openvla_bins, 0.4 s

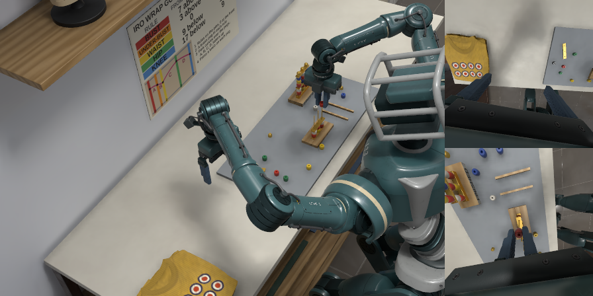R 327 -150 1970, 10 68 72, 82 35 -44, 16. L 1 49 1624, 10 69 72, 68 -58 46, 110. Base. Camera 2289, -10 -69 -72

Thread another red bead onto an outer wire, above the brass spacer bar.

132 152 153 128 128 128 1 128 128 128 128 128 128 255 128 128 128
